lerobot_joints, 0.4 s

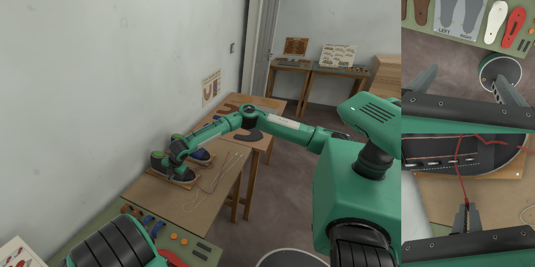R joints 99 8 -106 67 85 -70 148, 759 5 94, 34 -1 -94, -94 -6 -34, 6. L joints 165 70 -139 95 113 -112 19, 455 533 368, 0 0 -100, 0 -100 0, 110. Torso joints 535. Base. Camera 314 599 817, 35 -76 -54, -91 -41 -2
{"right_j1.pos": 98.6, "right_j2.pos": 8.2, "right_j3.pos": -105.5, "right_j4.pos": 66.9, "right_j5.pos": 85.3, "right_j6.pos": -70.4, "right_j7.pos": 147.8, "right_grip.pos": 5, "left_j1.pos": 165.1, "left_j2.pos": 70.2, "left_j3.pos": -139.1, "left_j4.pos": 94.6, "left_j5.pos": 112.7, "left_j6.pos": -111.9, "left_j7.pos": 18.6, "left_grip.pos": 100, "t1.pos": 534.6, "forward.pos": 0.0, "left.pos": 0.0, "turn_left.pos": 0.0}

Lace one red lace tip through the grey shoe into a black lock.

{"right_j1.pos": 91.6, "right_j2.pos": -2.8, "right_j3.pos": -100.1, "right_j4.pos": 50.9, "right_j5.pos": 96.5, "right_j6.pos": -80.6, "right_j7.pos": 124.8, "right_grip.pos": 0, "left_j1.pos": 165.1, "left_j2.pos": 70.3, "left_j3.pos": -139.1, "left_j4.pos": 94.6, "left_j5.pos": 112.7, "left_j6.pos": -111.9, "left_j7.pos": 18.7, "left_grip.pos": 100, "t1.pos": 534.5, "forward.pos": -0.1, "left.pos": -0.2, "turn_left.pos": 0.0}
